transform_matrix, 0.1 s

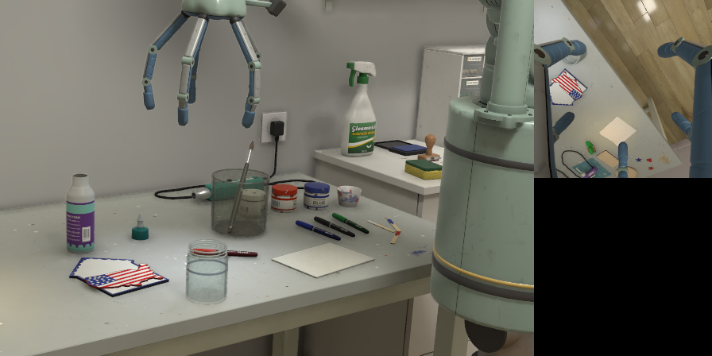R 187 529 379, 6 4 -100, -4 100 4, 147, tips 0 -83 192, 75 -24 192, 46 63 192, -46 63 192, -75 -24 192. Camera -903 1176 602, 79 -56 -25, -56 -82 5
matrix: -0.997 -0.044 0.063 0.187 -0.041 0.998 0.039 0.529 -0.065 0.037 -0.997 0.379; gripper: 0.147; thumb: 0.000 -0.083 0.192; index: 0.075 -0.024 0.192; middle: 0.046 0.063 0.192; ring: -0.046 0.063 0.192; little: -0.075 -0.024 0.192

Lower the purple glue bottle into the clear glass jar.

matrix: -0.990 -0.073 0.120 0.235 -0.065 0.996 0.067 0.527 -0.124 0.058 -0.991 0.365; gripper: 0.131; thumb: 0.000 -0.076 0.192; index: 0.065 -0.021 0.192; middle: 0.040 0.054 0.192; ring: -0.040 0.054 0.192; little: -0.065 -0.021 0.192
